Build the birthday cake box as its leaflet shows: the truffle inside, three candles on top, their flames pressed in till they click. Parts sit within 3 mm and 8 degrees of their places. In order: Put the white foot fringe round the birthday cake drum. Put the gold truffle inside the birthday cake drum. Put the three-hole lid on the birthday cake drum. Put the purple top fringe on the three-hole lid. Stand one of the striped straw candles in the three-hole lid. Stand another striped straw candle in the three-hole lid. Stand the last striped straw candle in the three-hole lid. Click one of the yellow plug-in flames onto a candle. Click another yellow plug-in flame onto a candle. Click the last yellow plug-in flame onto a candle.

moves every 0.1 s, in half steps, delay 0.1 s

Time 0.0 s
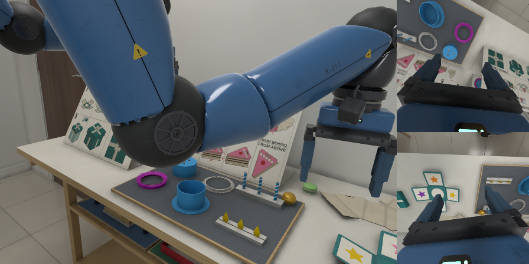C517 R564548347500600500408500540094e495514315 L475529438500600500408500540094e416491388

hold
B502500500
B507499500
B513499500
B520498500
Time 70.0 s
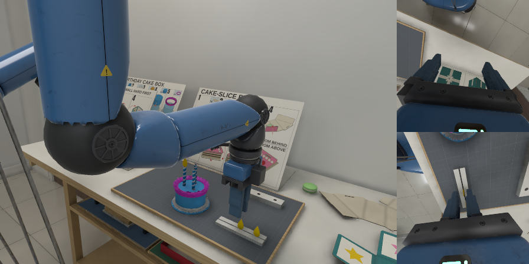C517 R532586377499600500559500581019e474521323 L410556440500600500408500540094e379521370

R513532493
R504520499
R500510500
hold
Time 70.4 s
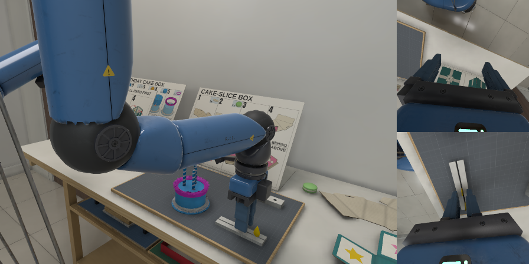C517 R534593376500600500559500581019e475521324 L410556440500600500408500540094e379521370

hold
R499500499500498500493
hold
R500500500500500500500
hold
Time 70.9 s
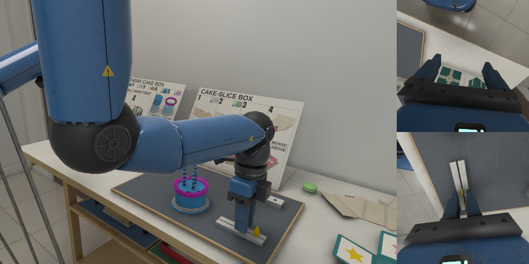C517 R534593376500600500559500581019e475521324 L410556440500600500408500540094e379521370

hold
hold
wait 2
R500498500500500500496
hold
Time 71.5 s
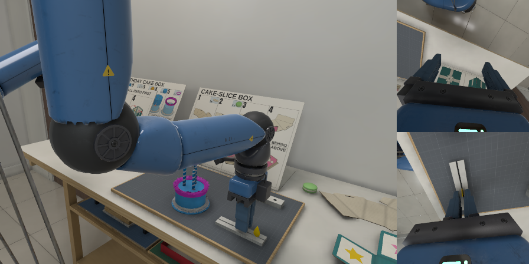C517 R534593376500600500559500581012e475521324 L410556440500600500408500540094e379521370

R500500500500500500497
hold
hold
R499496499
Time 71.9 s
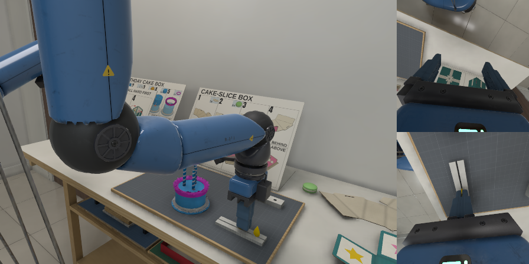C517 R534593376500600500559500581001e475521324 L410556440500600500408500540094e379521370

R499488499500500500497
R497474503
R491460508
R479450524
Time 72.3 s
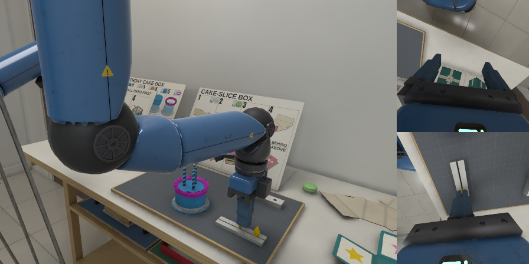C517 R534590376500600500559500581001e474521323 L410556440500600500408500540094e379521370

R463448542
R450446558
R443446567
R440446570
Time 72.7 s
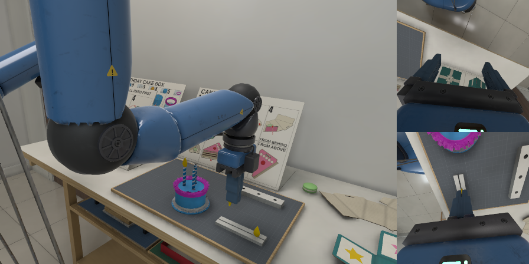C517 R526578384500600500559500581001e475521323 L410556440500600500408500540094e379521370

R439446569
R442448566
R449456559
R461468544
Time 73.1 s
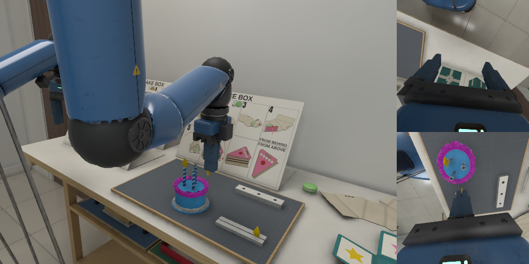C517 R513567400501600500559500581001e478521329 L410556440500600500408500540094e379521370

R479480527
R490492513
hold
hold
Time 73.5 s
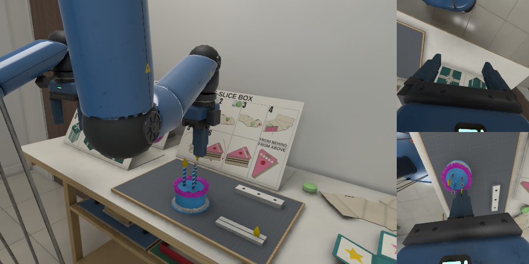C517 R508562406500600500559500581001e480521334 L410556440500600500408500540094e379521370

R500500500
R499504501
R497508503
R496512501
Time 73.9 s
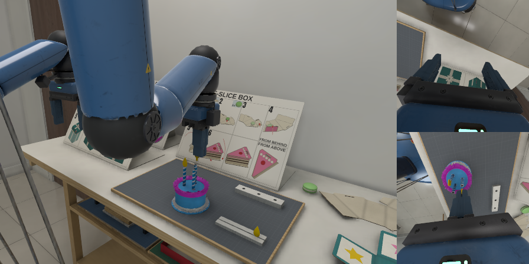C517 R507562406500600500559500581001e480521334 L410556440500600500408500540094e379521370

R497514500
R499514501
R499514501
R500512500
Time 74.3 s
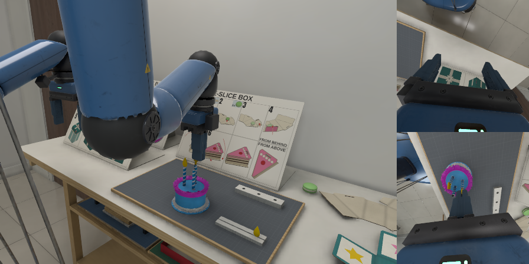C517 R507565407500600500559500581001e480521333 L410556440500600500408500540094e379521370

R500512500
R500512500
R499512499
R500512497
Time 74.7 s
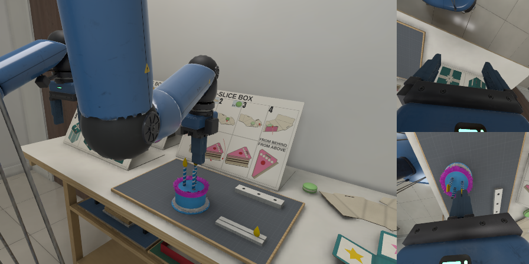C517 R507568407500600500559500581001e479521333 L410556440500600500408500540094e379521370

hold
R501506499
R500502500
R500502500
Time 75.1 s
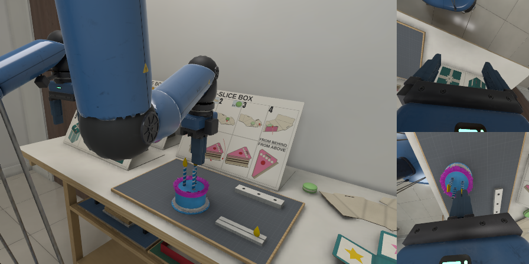C517 R507568407500600500559500581001e479521333 L410556440500600500408500540094e379521370

hold
hold
R500500500
hold
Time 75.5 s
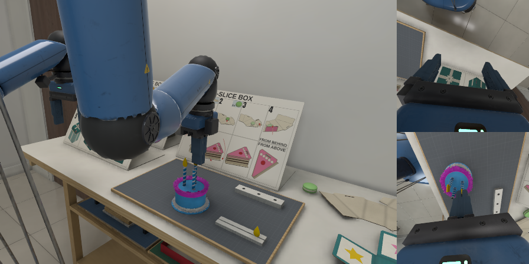C517 R507568407500600500559500581001e479521333 L410556440500600500408500540094e379521370

R500500500
hold
R500500500500500500518
hold
hold
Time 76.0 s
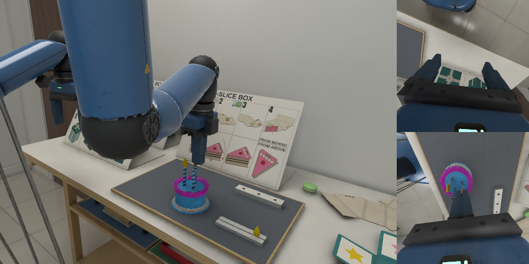C517 R507568407500600500559500581001e479521333 L410556440500600500408500540094e379521370

hold
hold
hold
hold
R499492499
